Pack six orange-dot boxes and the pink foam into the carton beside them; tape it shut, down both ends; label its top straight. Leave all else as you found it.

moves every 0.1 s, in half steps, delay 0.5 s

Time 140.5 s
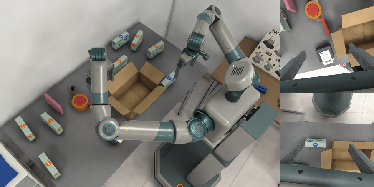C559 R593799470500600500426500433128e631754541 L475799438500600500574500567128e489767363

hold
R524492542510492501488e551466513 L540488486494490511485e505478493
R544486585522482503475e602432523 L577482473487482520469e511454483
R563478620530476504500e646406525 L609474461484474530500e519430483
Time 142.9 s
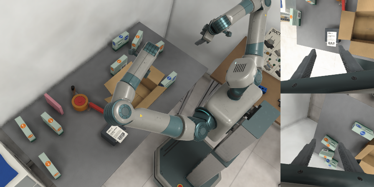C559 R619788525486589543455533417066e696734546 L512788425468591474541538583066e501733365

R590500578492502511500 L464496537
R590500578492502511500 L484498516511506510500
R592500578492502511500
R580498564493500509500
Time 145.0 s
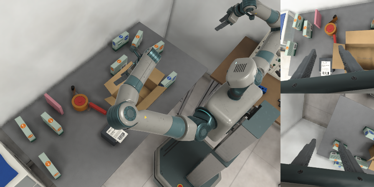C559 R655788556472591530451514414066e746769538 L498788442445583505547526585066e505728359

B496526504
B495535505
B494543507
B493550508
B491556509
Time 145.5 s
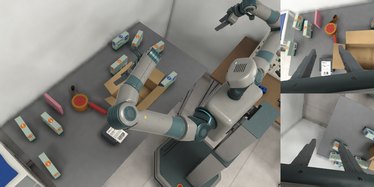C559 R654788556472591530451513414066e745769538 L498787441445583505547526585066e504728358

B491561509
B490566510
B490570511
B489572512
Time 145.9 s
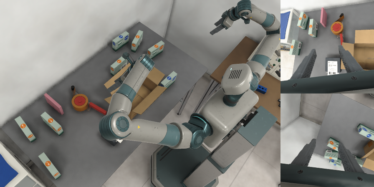C559 R643788545472591530453514413066e734769529 L488788428445583504545526585066e496728345

B489572512
B489571511
B490570511
B490567510
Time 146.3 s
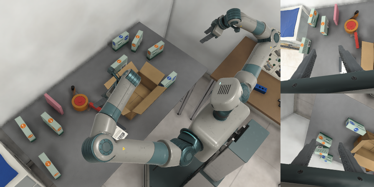C559 R621788522471591529455513411066e710769506 L470787401444583502543526587066e478728314

B491563510
B492557509
B493551509
B493544507
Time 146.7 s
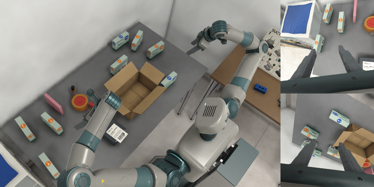C559 R597788497470591528458514410066e687769484 L450788371445583501540526588066e462728285

B494537506
B496528504
B498518503
B499509501
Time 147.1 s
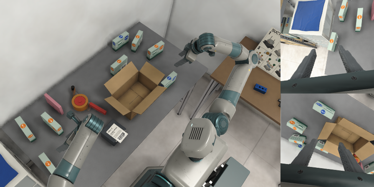C559 R578788475469591527461514409066e669769466 L434788345445583499537525589066e449728261

hold
hold
hold
hold
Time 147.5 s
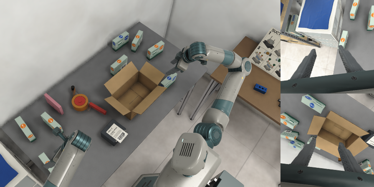C559 R568788464469591527462514408066e662769458 L427788331445583499536525590066e444728250

hold
hold
hold
hold
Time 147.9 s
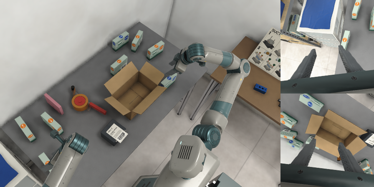C559 R567788463469591526462514408066e660769456 L426788330445583498536526590066e443728248

R477498474 L534500505502508488500
R453498451 L565502512503516478500
R431500429 L591504515505522468500
R424500422 L599504516505524464500
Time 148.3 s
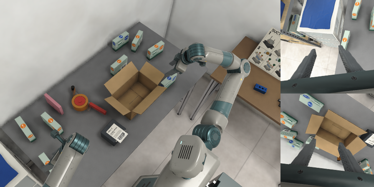C559 R567788463469591526463514408066e660769456 L426788330445583498536526590066e443728248

R422500422e418442522 L602504519505524462500
R428500425 L606502520505526462500
R450500444 L608502520504526460500e498502502
L603502517504524462500
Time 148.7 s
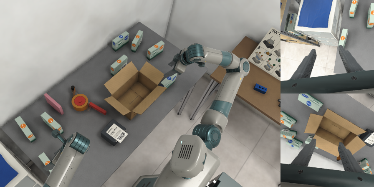C559 R563788459469591526462514408066e655766458 L432788331450587501541522588066e443728248

L575500513504518472500
L546498507502510484500
R500498498
hold
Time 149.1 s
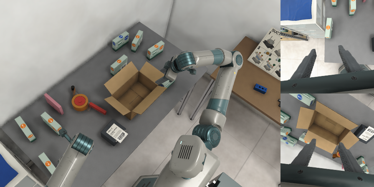C559 R551788447469591527462514408066e642757462 L448789334469594510556511582066e443729247

hold
hold
hold
L523500524498512502500
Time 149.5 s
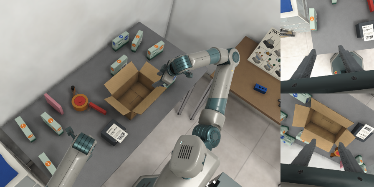C559 R549789444469591527462514408066e641756462 L459789337483598513564501576066e442729248

R504498499 L544500547497526504500
L561500569495536505500
L568500577495540505500
L569500579493540505500e513464605
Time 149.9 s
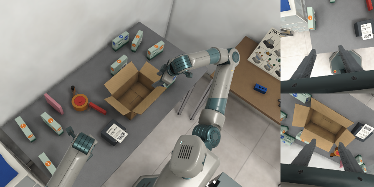C559 R548789444469591526463514408066e641756462 L459789337484598513565500576066e442729248

L566500572493540505500e516468601
L549498552
L528498526500516502500
hold
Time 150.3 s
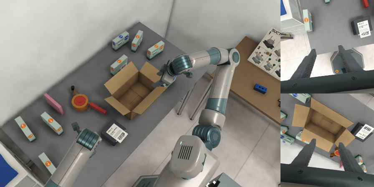C559 R549788444469591526462514408066e641756462 L465789344484598514574503567066e442725259

hold
L501500496
hold
hold
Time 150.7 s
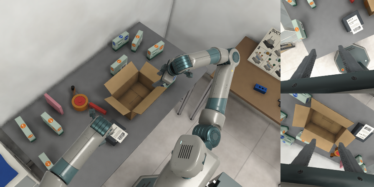C559 R549789445469591526462514408066e641756462 L475789355484598513585507551066e445720272

hold
R500498498 L500498498
hold
L498498498
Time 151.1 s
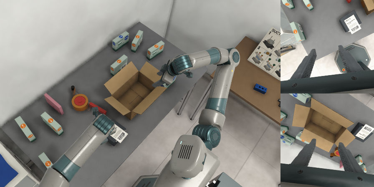C559 R549788444469591526463514408066e641756462 L475789356484598514586507550066e445720272

hold
hold
hold
hold
B501495501
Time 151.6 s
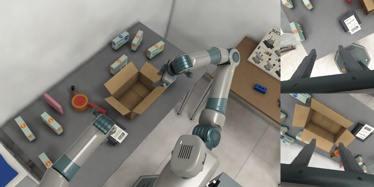C559 R549789445469591526463514408066e641756462 L475789356484598514586507550066e445720273

B502486503
B504476506
B506466508
B507457510
B508449512
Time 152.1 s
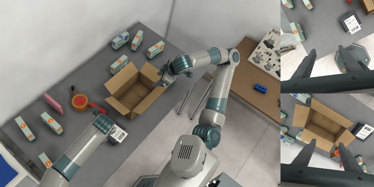C559 R549789445469591526463514408066e641756462 L475789356484598514586507550066e445720273

R504500501500498500500 B510443514
B511438515
B512434516
B512431516
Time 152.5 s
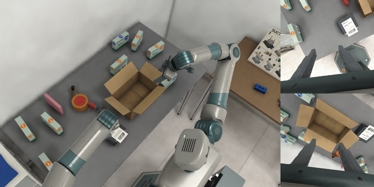C559 R552788455468591526465514408066e645756475 L481789365484598514585507552066e453720281

B512430516
B512430516
B512432516
B511436515
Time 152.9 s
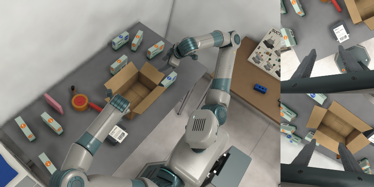C559 R558788473467591525469514406066e649756493 L490789381483598513583507555066e463720293

B510441514
B509448513
B507455511
B506464509
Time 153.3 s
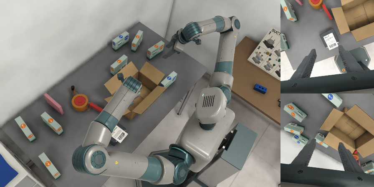C559 R566789498466591523473514405066e655756521 L502789402482598512580507559066e478720313

B504473506
B503483504
hold
hold
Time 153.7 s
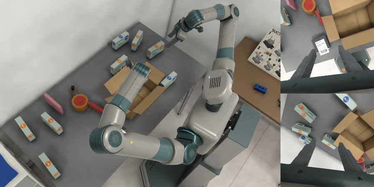C559 R570789518465591521477514404066e658756546 L510789420482598511578507562066e491720330

hold
hold
hold
hold
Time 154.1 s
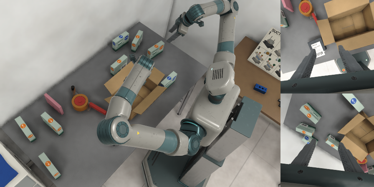C559 R572789527465591521479514403066e660756558 L514789428482598511577507563066e497720339

hold
hold
hold
R489518519496514499500 L468518473500500498500
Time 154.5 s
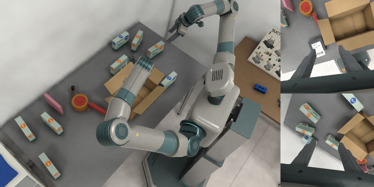C559 R572788526465591521479514403066e660756558 L513789427482598511577507563066e497720339

R476538541492530499500 L437538450498498498500
R465558560488542498500 L407558432497498495500
R458562565488546498500 L396564424497498495500e468580414
R460564567488548498500 L394566422497498495500e476580414
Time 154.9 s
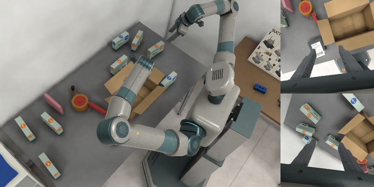C559 R572789526465591521479514403066e660756558 L514789427482598511577507563066e497720339

R464562567488548498500 L396564422497498495500e482578417
R466562568488548498500 L398564420497498495500e487578421
R464564567488548498500 L396562422497498495500e490576428
R462564567490548499500 L396564422e496572433
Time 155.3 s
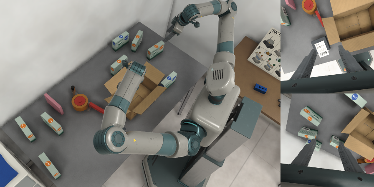C559 R567796534470593522461509408066e657759559 L502797419484598510577506564066e492730329

R462564567490548499500 L394564422496498497500e499566439
R462564567490548501500 L396564422496498497500
R464564566488548500500 L396562422497498495500
R464564567488548500500 L396562424497498495500
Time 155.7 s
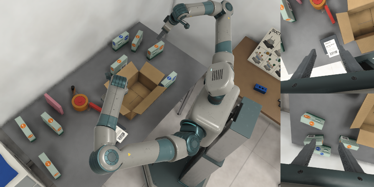C559 R562805544476595522441504419066e654762560 L487806408487599509576505564066e491739319

R464564567488548498500 L396564424496498497500
R462562567488548498500e447514502 L396564424496496497500e499542478
R462564565488548498500e445514502 L396564424496496497500e501536482
R462562565490548501500 L396562424e497532490
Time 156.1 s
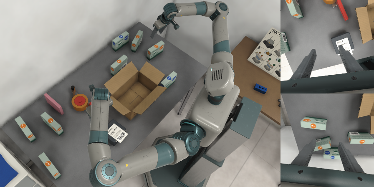C559 R554817556484597521420500440066e647766562 L468817394490599507576503565066e490753306

R462562565490548501500 L396562424496498497500e494530497
R460562565490548501500 L396562424496498497500
R460564565488548498500 L396562424496498497500
R460564565488548498500 L396564424496498497500
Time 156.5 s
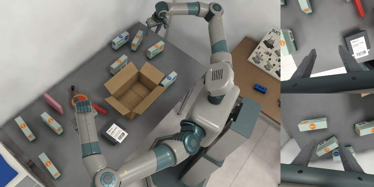C559 R549826565490598517408497461066e641768562 L453827384493600505575502566066e491760302

R460562565488548498500 L396562426496498497500
R460562565490548501500 L398562426496498497500e474526541
R460562565490548501500 L398560426496498497500e470528550
R460562565490548501500 L396560426496498497500e466530564
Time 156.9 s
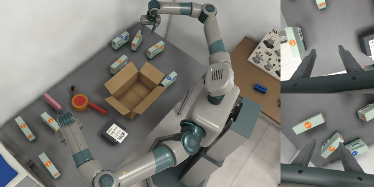C559 R542838577496599512401497490066e630772562 L434838370496600503574501567066e490766300

R462558563490546501500 L401558431498498498500
R473542545492534499500 L428542451
R484524524 L461522474
L487504492
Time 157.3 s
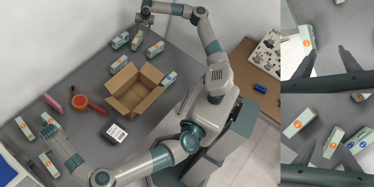C559 R536847586499600506401498514066e621776561 L420847360498600502574500567066e487770303

hold
R504496501502500502500
hold
hold
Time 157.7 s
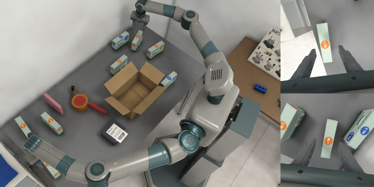C559 R529857596501600500407501537066e605782557 L405857349501600501573499568066e482776313

hold
hold
R504498499
R506496499 L504494501
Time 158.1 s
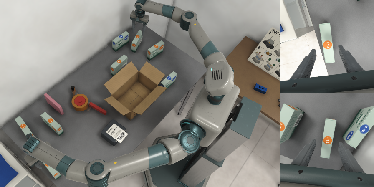C559 R529857596500600500407500538066e605782556 L404857348500600501573500568066e482776313

L504494503
hold
hold
hold
R502534500 L504534503498500500500
